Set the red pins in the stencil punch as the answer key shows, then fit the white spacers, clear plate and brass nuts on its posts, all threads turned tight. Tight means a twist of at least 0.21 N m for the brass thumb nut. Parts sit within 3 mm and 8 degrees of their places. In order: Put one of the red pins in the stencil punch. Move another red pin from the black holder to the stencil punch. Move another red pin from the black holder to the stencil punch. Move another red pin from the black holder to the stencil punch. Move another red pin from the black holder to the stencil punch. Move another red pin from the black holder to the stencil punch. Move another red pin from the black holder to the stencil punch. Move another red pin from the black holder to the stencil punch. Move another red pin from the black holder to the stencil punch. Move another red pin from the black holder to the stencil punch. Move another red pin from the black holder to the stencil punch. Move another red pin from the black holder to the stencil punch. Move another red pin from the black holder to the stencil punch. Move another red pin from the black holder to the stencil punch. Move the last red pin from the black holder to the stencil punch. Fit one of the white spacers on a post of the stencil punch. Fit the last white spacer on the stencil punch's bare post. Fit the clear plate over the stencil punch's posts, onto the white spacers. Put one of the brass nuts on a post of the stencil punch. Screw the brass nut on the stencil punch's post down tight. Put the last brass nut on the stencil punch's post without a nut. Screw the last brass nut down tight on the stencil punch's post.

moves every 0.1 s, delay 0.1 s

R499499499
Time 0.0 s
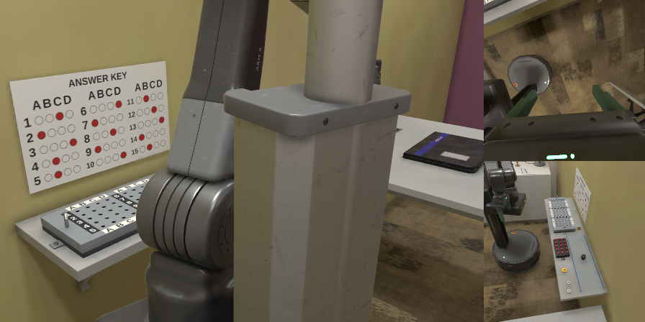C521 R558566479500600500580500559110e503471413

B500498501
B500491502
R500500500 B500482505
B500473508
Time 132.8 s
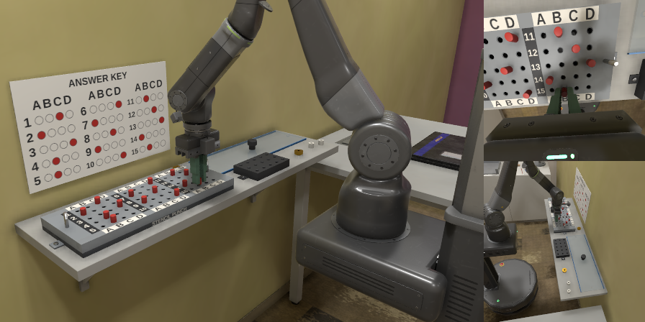C521 R471616506500600500565500576011e513480475

hold
R501498500
R501491500
R502483501
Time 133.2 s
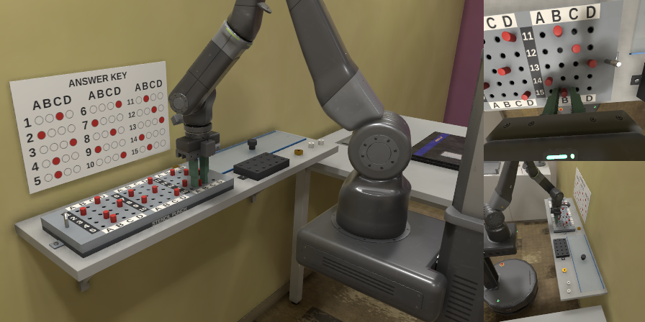C521 R471617506500600500565500576021e513481475

R508474507
R515470516500500500514
R525475528
R532484537
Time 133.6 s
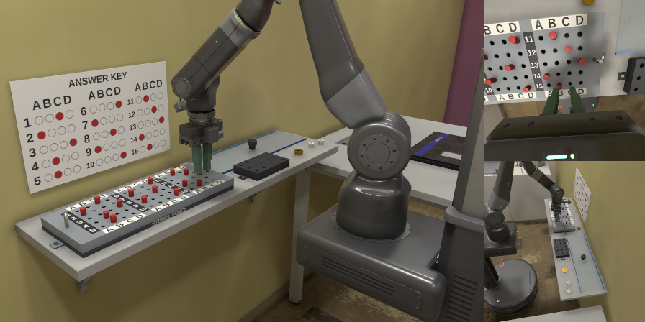C521 R474607509499600500565500576021e521476475

R535492541
R536496541
R537498541
R537499542
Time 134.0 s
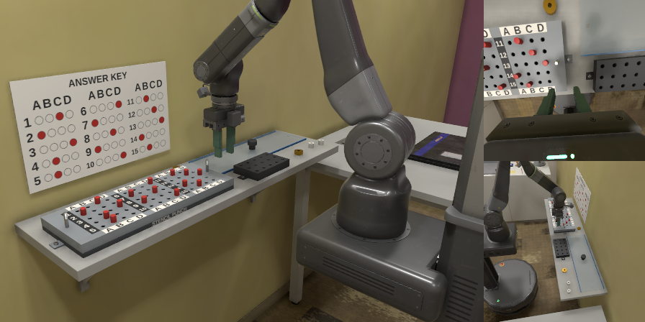C521 R488603525499600499565501576035e530473481

R536500542
R536500542
R536500542
R537500541501500499500
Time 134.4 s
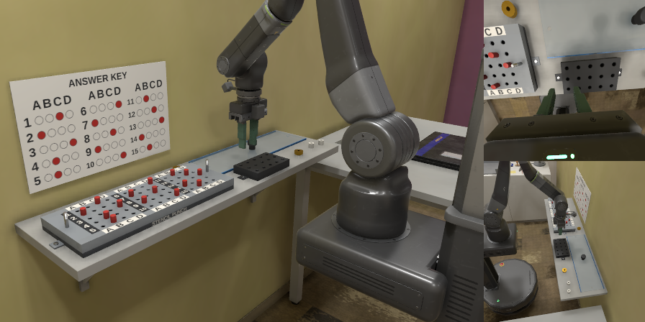C521 R504602543499600499565501576035e535474490

R536500541
R536500541
R536499542
R536500541
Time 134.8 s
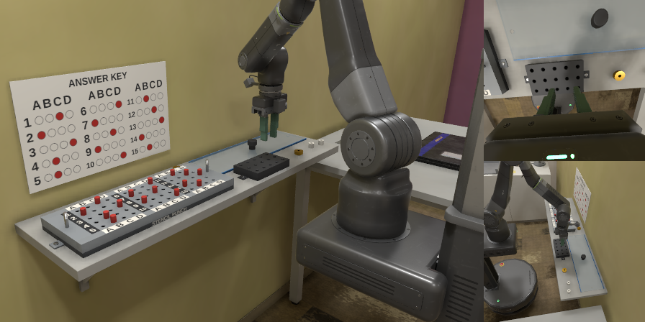C521 R520603560500600500565500576035e540476500

R535500541
R536500541
R536500541
R536502540
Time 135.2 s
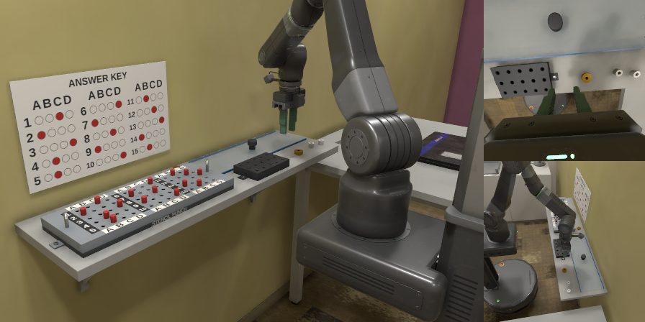C521 R536603578500600500565500576035e546481511

R535504540
R535507540
R535510540
R534513539
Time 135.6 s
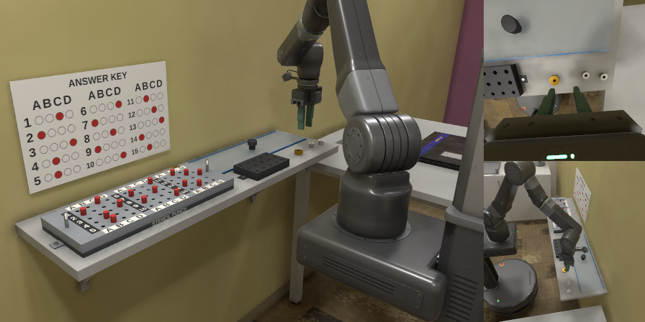C521 R551605596500600500565501576035e552488524

R531518536
R527522531
R520521521
R512516512
